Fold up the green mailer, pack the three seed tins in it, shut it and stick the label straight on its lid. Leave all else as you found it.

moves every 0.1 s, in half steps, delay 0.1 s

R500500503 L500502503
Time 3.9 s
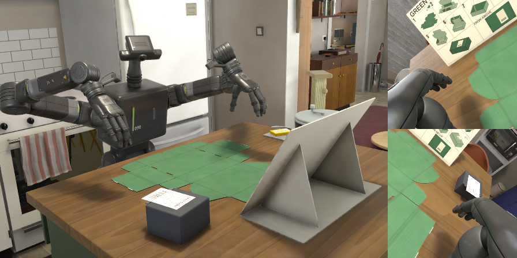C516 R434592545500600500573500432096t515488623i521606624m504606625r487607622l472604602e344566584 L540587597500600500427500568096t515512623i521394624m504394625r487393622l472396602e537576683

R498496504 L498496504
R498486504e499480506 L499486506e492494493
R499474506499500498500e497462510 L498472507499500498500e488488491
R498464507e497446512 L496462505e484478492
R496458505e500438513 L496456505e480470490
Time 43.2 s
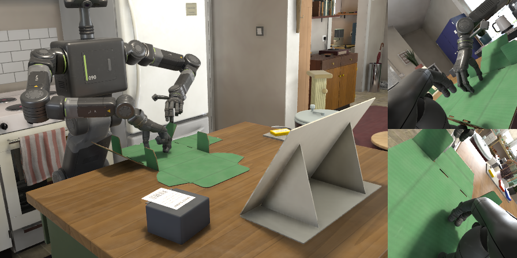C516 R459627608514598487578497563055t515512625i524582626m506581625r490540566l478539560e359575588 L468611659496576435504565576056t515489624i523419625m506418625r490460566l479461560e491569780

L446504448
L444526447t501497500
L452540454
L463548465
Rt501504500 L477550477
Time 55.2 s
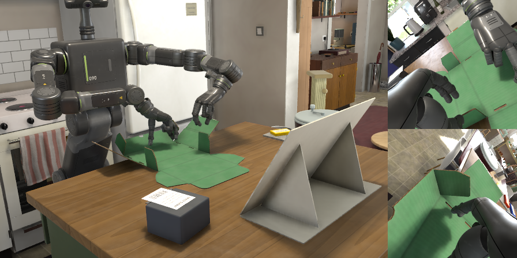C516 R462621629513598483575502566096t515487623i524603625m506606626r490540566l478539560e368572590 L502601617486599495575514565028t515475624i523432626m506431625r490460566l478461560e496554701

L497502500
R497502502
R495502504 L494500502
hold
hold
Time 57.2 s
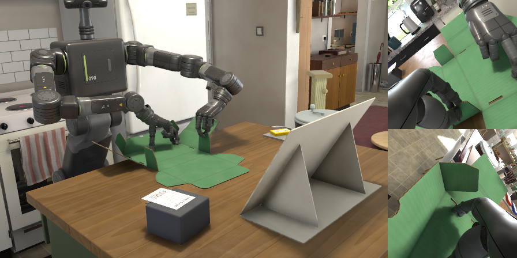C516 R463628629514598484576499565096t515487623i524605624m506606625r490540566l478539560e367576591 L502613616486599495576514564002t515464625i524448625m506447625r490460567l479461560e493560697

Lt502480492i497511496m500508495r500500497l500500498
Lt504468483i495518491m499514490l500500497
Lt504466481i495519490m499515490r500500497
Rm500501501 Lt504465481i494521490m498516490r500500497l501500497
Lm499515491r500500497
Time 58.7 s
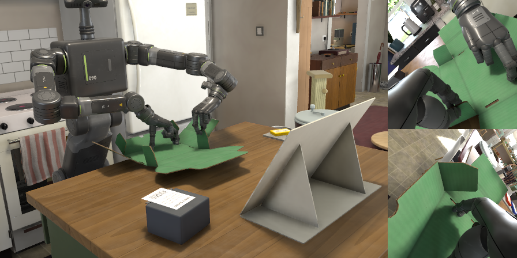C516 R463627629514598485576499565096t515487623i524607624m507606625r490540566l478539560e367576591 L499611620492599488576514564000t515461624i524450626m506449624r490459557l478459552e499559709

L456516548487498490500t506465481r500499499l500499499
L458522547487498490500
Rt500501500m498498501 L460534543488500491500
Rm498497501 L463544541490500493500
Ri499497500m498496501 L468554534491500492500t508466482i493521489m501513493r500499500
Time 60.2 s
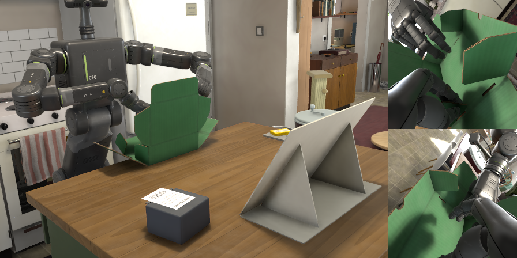C516 R450610623521596485578493563071t515504625i524588626m506592625r490540566l478539560e354569585 L486622635510594466576514563000t514460623i524448626m506448624r490457556l478458551e504562738

R413466461504504482500t500508500i500489500m500488501
R417466463504504482500t500512500i500488500m500488500
R422470467503504485500t500512500i500489500m500488500 Lt507468483i492525486m499514493
R441478475504502489500t500510500i500495500m500494500
R461484482502502493500t500510500i500497500m500495500
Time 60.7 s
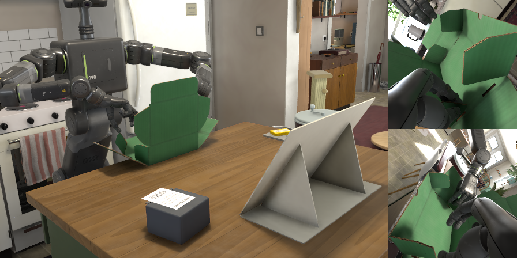C516 R428601613536592487577478559041t515516624i524570625m506573625r490540566l478539560e321564586 L486622634510594466576514564000t515460623i524449626m506448624r490457556l478458551e504562738

R481494492t500501500i500499500
Rt501512498i499492499m500491498r500500498l501500498
Rt500502500i500499500m500498500r500500501l501500500
Rt500509498i500497499m500496498r500500499
Rt499499501i501503501m500503501r500500501l500500501
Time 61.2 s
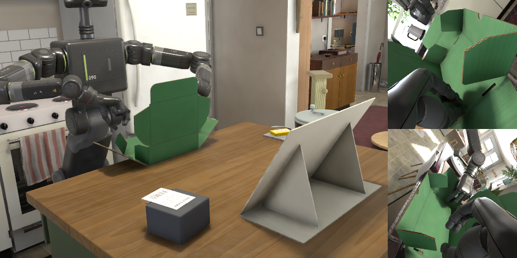C516 R425599611538592487577476559025t516526624i523566625m506567625r490540565l479539559e313562588 L486622635510594466576514564000t515460623i525449626m506448624r490457556l478458551e504562738

hold
R503502500m500502501
Ri500501500 Lt507468483i491526486
hold
hold
R502526499502498499500 L500518503
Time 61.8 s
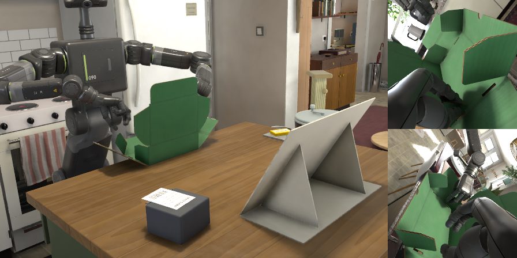C516 R425599611537592488577476559028t515525625i524568626m506569625r490540566l479539560e314562588 L486622635510594467576514564000t515460623i525449626m506448624r490457556l478458551e504562738

R504548499502494499500t500504500i500497500m500497500 L500520503
R504552499t500506500i500494500m500495500 L500522503
R504542499500496500500t500506500 L501522502i491527485m499513493
R502534499t500505500i500494500m500495500
R500528500t500505500i500494500m500495500
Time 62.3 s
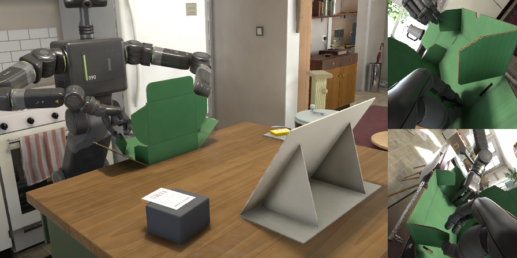C516 R426609611538592490575476561018t515531625i524563626m506564625r490540566l479539560e315565588 L486624635510594467576514564000t515460623i525449626m507448624r490457556l478458551e504563739

R500518500t500505500i500494500m500495500
Rt500505500i500494500m500495500
Rt500505500i500494500m500495500
Rt500506500i500494500m500495500
Rt500506500i499495500m500495500
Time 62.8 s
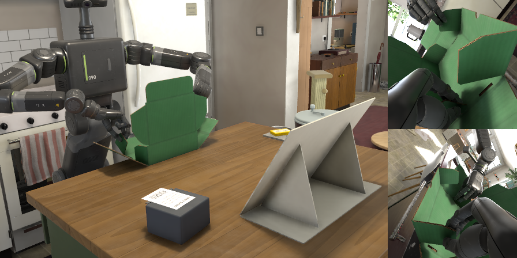C516 R426612611538592490575476562003t515537625i524554626m506556625r490540566l479539560e315567589 L486624635510594467576514564000t516460623i524449626m508448624r490457556l478458551e504563738

Rt500502500i499498500m500495500
R502504499t501515494i498492496m500494496r500500499l500500499
Rt503529486i496485493m499488492r500500497l500500497
Rt506540477i495482490m498485489l501500497 Lt508468483i491528484m497513494
R503504498503500500500i495483491m498487492r500500497
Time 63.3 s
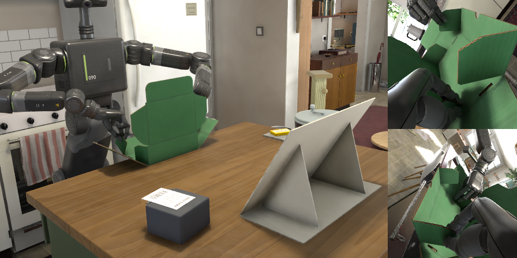C516 R426612611538592489575476561000t515538625i523550626m506552624r490540564l479539558e315567589 L486624635510594467576514564000t516460623i524449626m508449624r490457556l478458551e504563738

R512504489510498507500t506539478r500500497l501501498
R519506478517494515500t505537480m496485492l501500498
R525512471522492519500t505536480r500500497l500500498e549502485
R529518468526492521500m496484491r500500497l500500498
R529524468527492522500
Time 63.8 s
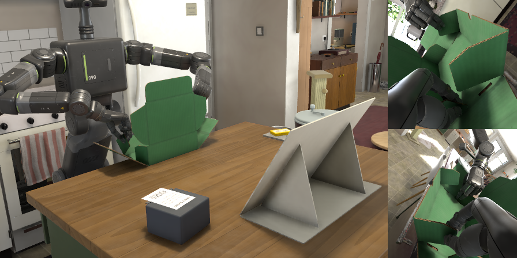C516 R429613607528596504575476561000t516541624i525552626m508554625r490540560l479539555e321568587 L486624635510594467576514564000t516460623i524449626m509449625r490457556l478458551e504563738

R527528469527490522500r500501498l500501498
R525532473525492519500
R519532478521494517500
R512534483515494513500i494480490r499501498l500501499
R509536488509496508500
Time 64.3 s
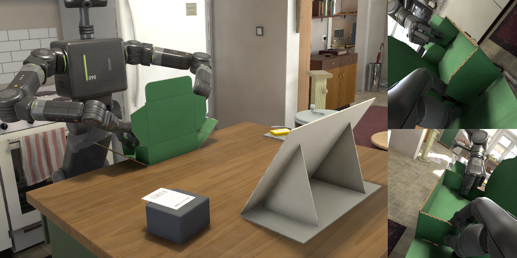C516 R435618602509596528575475561000t516542624i525553626m504554625r490541558l479541552e338572586 L486624635510594467576514564000t516460623i524449626m509449625r490457556l478458551e504563738

R504530495
Rt504534481r500502499l500501499
R497514500498500501500
hold
hold
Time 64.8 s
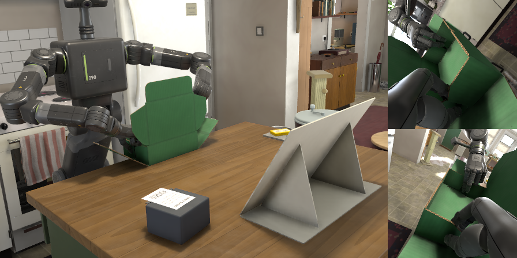C516 R436621601506595531575475561000t515542624i523554626m504554625r490543556l478542551e343574586 L486624635510594467576514564000t516460623i524449626m509449625r490457556l478458551e504563738

Lt506476489i493521489m497511494
Rt504533482i495478489m501483489 Lt502491497i498508497m499504498
Lt500501500i500499500m500499500
Lt500501500i500498500
L501512502t500501500i500498500m500498500
Lt500501500i500498500m500498500
Lt500505500i499493500m501493500r500501502l500501501
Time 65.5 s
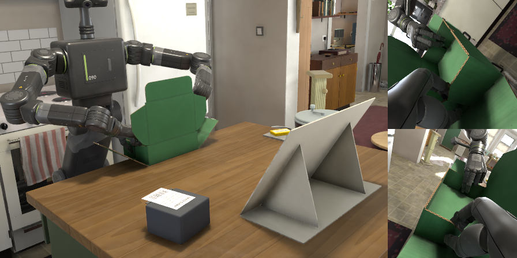C516 R436621600506595531575475561000t515542624i525553626m505554625r490543556l478542551e343574586 L486624635510594467576514563002t516463624i525446626m509447625r490457556l478458551e504563738

Lt499512500i500488500m500488500r500502504l501503503
Lt499515500i500487499m500486500r500503509l500501504
Lt499509500i499490499m499491500r500501508l501502504
Lm497495501r500501507l501501506
Lr500500507l501501504
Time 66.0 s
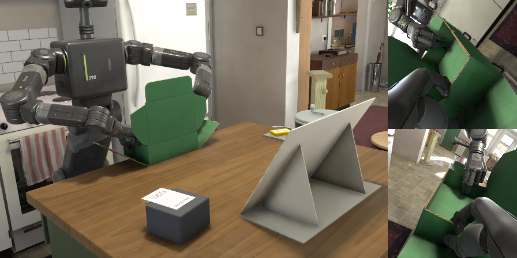C516 R436621601506595531575475561000t515542624i525553626m505554625r490543556l478542551e343574586 L486623635510594466576515563028t515476624i524432625m509432625r490459562l478460555e504563738

Lr500500508l500500504
Rt502532483 Lt500500501r500500508
Lt500499500r499500507l500500501
hold
R496514501 Lt500499500i500502500
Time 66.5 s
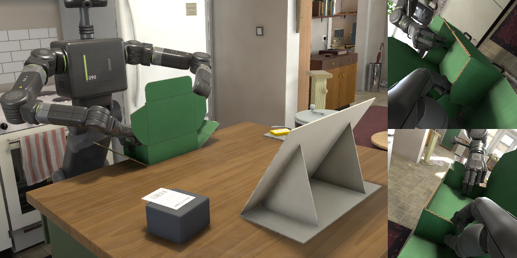C516 R436621601506595531575475561000t515542624i525553626m505554625r490543556l478542551e343574586 L486623635510593466576515563031t515476624i523430625m506431626r490460569l479461560e504563739

hold
L501514502r500500503
L501484502i500503500
L501448502i500504500r501500501
L501412502i500502500r501499499e508454507
L503402510502498506500t500499500m500501500r500499496e507452515
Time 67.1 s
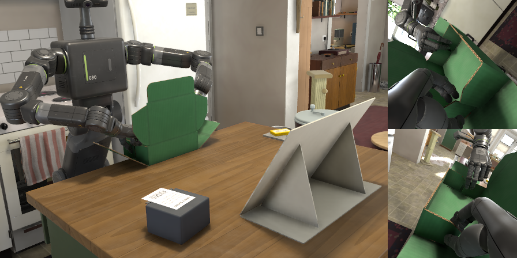C516 R436621601506595531575475561000t515542624i525553626m505554625r490543556l478542551e343574586 L486615635510594467576514564029t515475624i524433626m506431626r490460572l479461560e505561739

L515428533503496518500i500499500r500500495e502470536
L529462558507492530500
L535480569507490535500
L539486571505488536500
Ri493477488m500482488 L548490576501488534500
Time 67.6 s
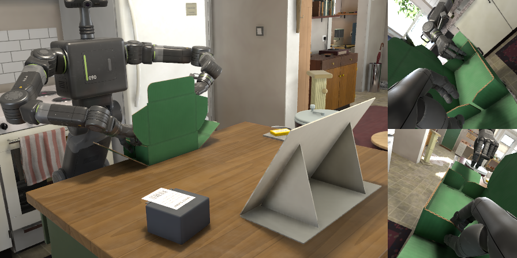C516 R436621601506595531575475561000t515542624i525553626m505554625r490543556l478542551e343574586 L492601648491595471567527569028t515475624i524432626m506432626r490460567l479461560e505555750

L560494582497488530500
L569500581491488522500e483496563
L574504577485488517500
L563504563486490511500
L544504545490492507500
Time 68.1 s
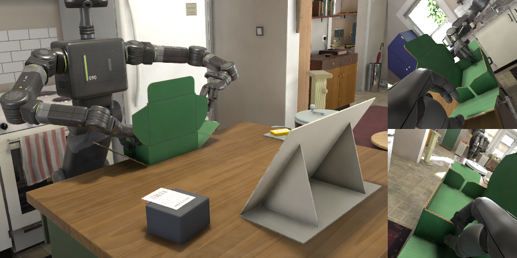C516 R436621601506595531575475561000t515542624i524553626m505554625r490543556l478542551e343574586 L509599669474588461551547572028t515475624i524432626m506432626r490460566l479461560e500556767

L523504523495496504500
hold
hold
Rt501532483
hold
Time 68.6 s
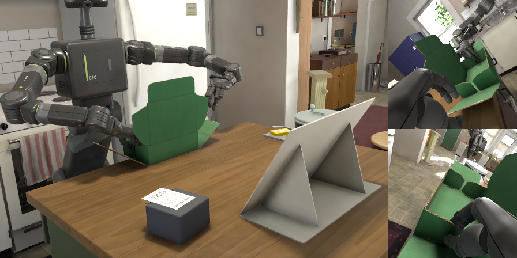C516 R436621601506595531575475561000t515542624i524553626m505554625r490543556l478542551e343574586 L513599673473586458548550572028t515475624i524432626m506432626r490460566l479461560e499557771

hold
hold
L496502498
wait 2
L497502500
hold
L500516500498500501500
Rt501531484 L502540503494500505500
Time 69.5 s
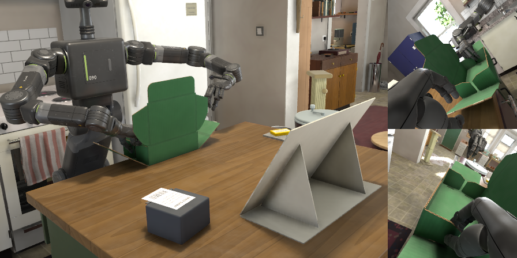C516 R436621601506595531575475561000t515542624i524553626m505554625r490543556l478542551e343574586 L513600673473587458548550572028t515475624i524432626m506432626r490460566l479461560e499557771

L506560505490500507500e497538490
L508568507490500507500e493548490
L505568504489500506500e492552486
L499562498489502506500e493554480
L488544487492504506500e493544480
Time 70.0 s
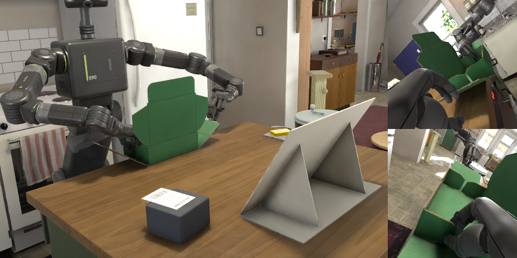C516 R436621601506595531575475561000t515542624i524553626m505554625r490543556l478542551e343574586 L514614674468581451545558568028t515475624i524432626m506432626r490460566l479461560e498567768

L472516473497508502500e497528482
L468486464498512501500t500505500i500495500m500495500e498518481
L469462463497516502500t500506500i500494500m500494500e501518474
L471452465497520502500e502520466
L469454466498520501500e505510466
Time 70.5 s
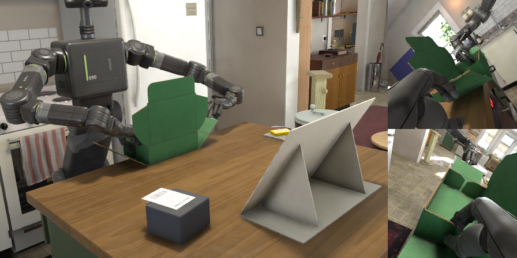C516 R436621601506595531575475561000t515542624i524553626m505554625r490543556l478542551e343574586 L509615667461577451548563561035t515478624i524428626m506428626r490460566l479461560e497576761

L463456461500518500500e509498466
L455458454500516500500e510492467
L446462448502510499500e509490473
L440466445505504494500
L439474446507500492500m500499499
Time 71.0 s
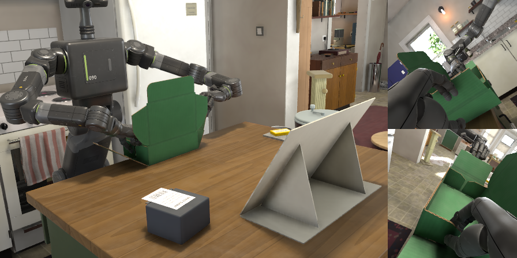C516 R436621601506595531575475561000t515542624i524553626m505554625r490543556l478542551e343574586 L498603656453577457557563553039t515480624i524426626m506426626r490460566l479461560e499577752

Rt500531484 L438486449507500492500m500498499
L444500452508500491500
L449516456509500488500
L462528466513500485500
L473532478519500478500m500500501e511476474
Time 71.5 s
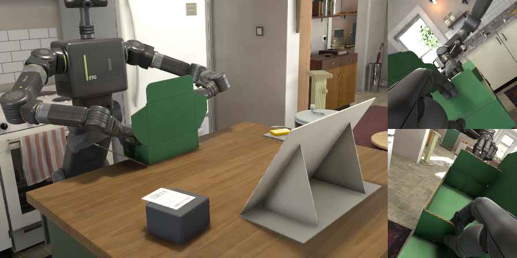C516 R436621601506595531575475561000t515542624i524553626m505554625r490543556l478542551e343574586 L483601642460584464562554557039t515480624i523428625m506425624r490460566l479461560e500577745

L482532486522500473500i501497500m500501501
L488530491524500472500i501498500
L488534491523500475500
L490540493520498477500
L490544493517500479500i499500500
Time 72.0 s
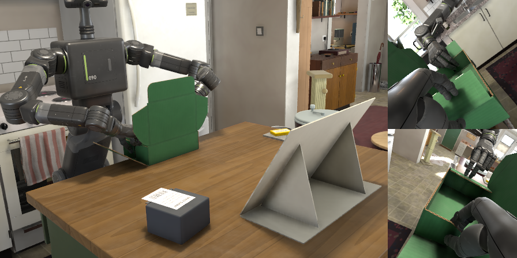C516 R436621601506595531575475561000t515542624i524553626m505554625r490543556l478542551e343574586 L480609639480596482571527565041t515480624i524425625m506425625r490460566l479461560e502571737

Ri493476488m499482488 L492542493515500483500
L495534496515500483500t500499500
L497524500518500481500t500492499i500504500m500504500r500500499l500500499
L498512501519500478500m500504499r500500498l500500498
Ri493476487m497483489 L498508501519500478500r500500497
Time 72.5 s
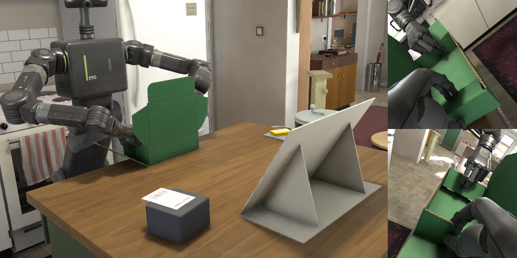C516 R436621601506595531575475561000t515542624i525553626m507554625r490543556l478542551e343574586 L479618638496600497574505567039t515479624i523426625m506426625r490460566l479461559e502569730

L498508501517500479500t501494499i500503499m500504499
L498508501520500480500i500503499m500504499e501472464
L498506501515500483500t500495499r500499499l501499499
Rt500531485m497484490 L501504502507500492500t500494499i500503500m500504500
L502504503t500493499r500499499
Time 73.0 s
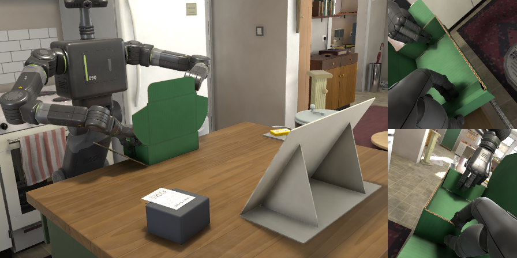C516 R436621601506595531575475561000t515542624i524553626m508554625r490543556l478542551e343574586 L479620639514598513572480566030t515474624i524430624m506430624r490460563l479461557e502563722

L504502505t501492499i499504500m500505500r500500499l500500499
Rt500531484m499482488 L504502505t501492498i499505499m500506498
L504502505t501491498i499507499m500507498r500500499l500500499
Lt501491498i500507499m500508498r500500499
L502502503t501491498l500500499
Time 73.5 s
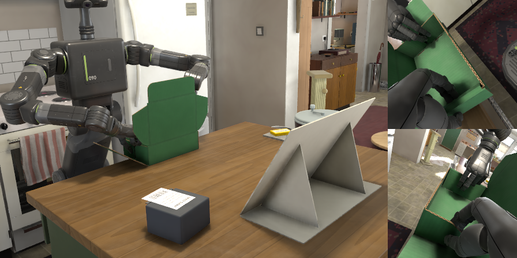C516 R436621601506595531575475561000t514542624i524553626m506554625r490543556l478542551e343574586 L480620639515598514572479566021t515469623i523433625m506432624r490459562l479460556e502563723

Lt501489497i499507498m499508497r500500499
Lt501488497i499509498m499510497
Lt501487496r500499499l500500499
Lt501486496i499509498m500510497r499499499
Lt501484495i499510497m500511496
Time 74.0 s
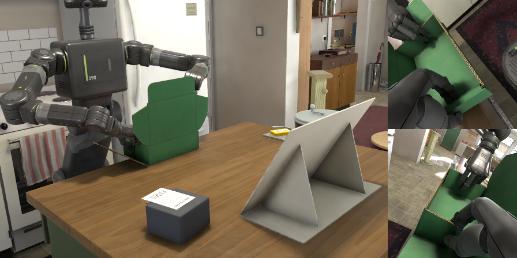C516 R436621601506595531575475561000t514542624i524553626m506554625r490543556l478542551e343574586 L480620640515598514572480566019t515468623i523435625m506434625r490458560l478460554e502563723

Lt501482494r500500499
Lt501481494i499511497m499512496r500500499
Lt502480493m499513495l501499499
hold
Lt502478492i498512496m499514495r500499499
L500502503500500500500
L504502505493500508500t502475491i498514496m499515494r500499498l500500499
L505500506485500517500t503474490i499514495m500516493
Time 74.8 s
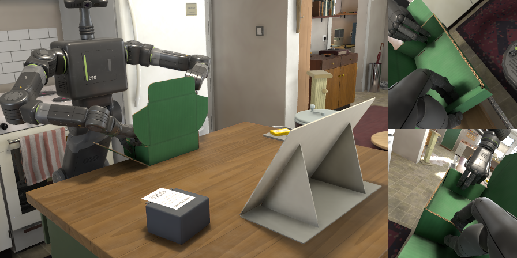C516 R436621601506595531575475561000t514542624i524553626m506554625r490543556l478542551e343574586 L480620640514598513572481566018t515468623i523436625m506435625r490458559l479459553e503563723

L506498508480500523500
L505498506480500523500t503473489i498516494m500517492
L504498505480500523500
L502498503480500520500t503475489i497517494m498516492r500500499l500499499
L498500501487500512500t503475489m498515493
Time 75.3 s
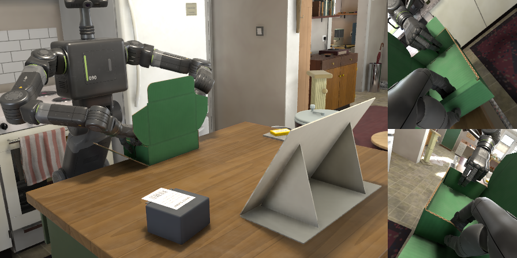C516 R436621601506595531575475561000t514542624i524553626m506554625r490543556l478542551e343574586 L482619641494600495573508567006t515462622i523440624m507440624r490457558l478459552e502569733

Lt503474488i498514495m499514494
Lt504472487i499513495r500500499
hold
hold
Lt503472486i497514494m498514493l500500499
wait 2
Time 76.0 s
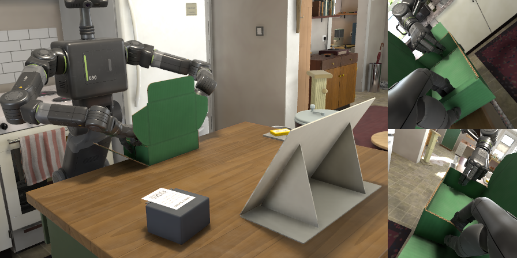C516 R436621601506595531575475561000t514542624i523553626m506554625r490543556l478542551e343574586 L482619641491599491573513567004t516461623i523442624m507442624r490457557l478458551e502571735

hold
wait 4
L497508500500500503500
L497514500496500505500
L497518500495500506500
L497524500496500505500
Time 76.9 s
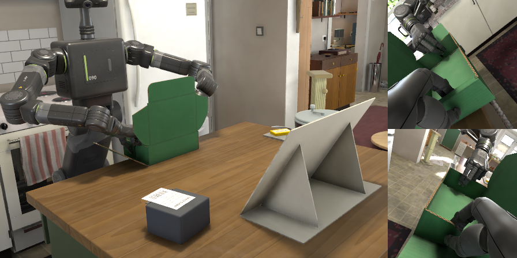C516 R436621601506595531575475561000t514542624i524553626m506554625r490543556l478542551e343574586 L482619641488599489573516567003t515461623i522442624m507443624r490457557l478458551e502572736

Rt501530485 L497530500496500505500
L497534500496500505500t502479490i499511495m498511494r500500499
L497536500t500492498i500504499m499504499r500500499
Lt500501500i500499500m500499500
L497536500t500501500r500501500
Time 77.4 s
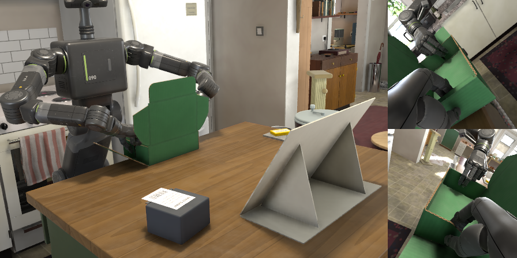C516 R436621601506595531575475561000t514542624i523553626m506554625r490543556l478542551e343574586 L482620641486598484573521565005t515462623i522442624m506442624r490456557l478458551e501574737

L497536500t500501500i499498500m501498500
L498534501i500497500m501497500r500501501
L500536503t500500499i500497500m501496500
L498538504i500499500m500497500
L498540504i500501500
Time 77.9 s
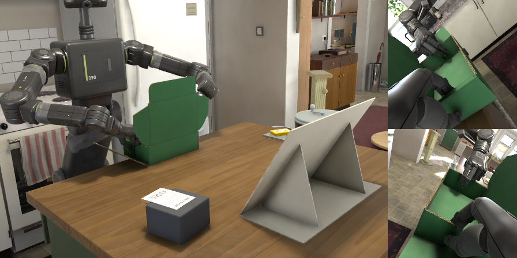C516 R436621601506595531575475561000t514542624i523553626m506554625r490543556l478542551e343574586 L481621640486597482573522565013t515467623i522439624m507439624r490456555l478458550e501574738

Lr500501502e500500493
Lr500501503
L499540506511500504500t500497500
hold
Rt500523490i495481491m499486492 L499538506t499504501i502498501m499501501r500503512l501503509
Rt500508497i499493497m500495497 L500532503513500500500t499505501i502500501m499503501r500503511
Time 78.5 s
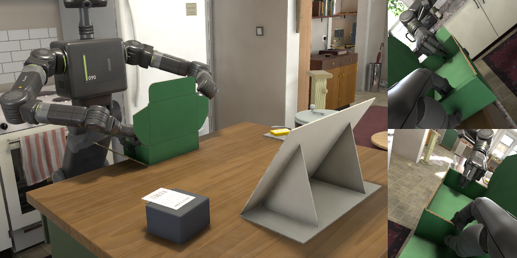C516 R436621601506595531575475561000t514542624i523553626m506554625r490543556l478542551e343574586 L481621640486597482572522565013t515467623i522440624m507438624r490457555l478458550e501573738

Rt500499500i500501500m499500500 L500526503515500496500
Rt499499500m498502500 L497522500518500497500t500503501i500503501m500504501
Rt500499500i499502500m499502500 L493520498516502498500i500504500m501500500
Rt500498500i499502500m500502500 L493520498512502499500t501491498i499503499m500504498r500499504
Rt500494500i500506500m500505500r500499501l500499501 Lt502478493i498507496m499509495r500499501l501499498
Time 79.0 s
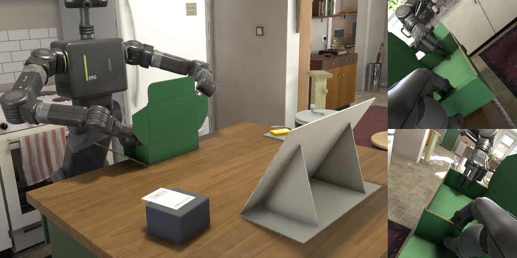C516 R436621601506595530575475561001t514539625i524555626m506556625r490543556l478542551e343575586 L482620640490599487573516567017t515472624i524441626m506441626r490460562l478461559e502572736

Rt501488499i499512499m500511500r500499502l500499502 Lt504467486i497513494m499514492r500499499
R497506500t501487500i500513500m500512500r500498506l500497507 Lt504471486i498514494m499514492r500499498l501499497
R499476498i500509499m500508500r500499504l500498506e498482494 Lt504471486i498514494m499514493r500499498
R498440497r500497504l500498509e492464489 Lr500499498l500500498
R490416490499504496500t500499500r500498503l501499504e478456487 Lr500499498l500500498
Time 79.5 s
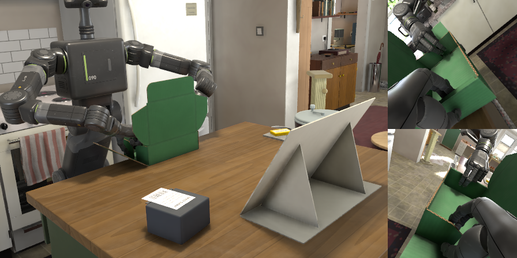C516 R435619601506595530575476561027t515526624i523568626m506568625r490541561l478539556e342573586 L482620640491599488573515567004t516463622i523445624m507444623r490458559l479460556e502571736

R475416481496506491500i500499500r500499503l501500502 Lt504470485r500499498l500500498
R455438461492512483500t500501500r500500502 Lr500499498l500499498
R435466444490518477500
R421484432493520475500r500501502 Lr500500498l500499498
R416492429498518474500
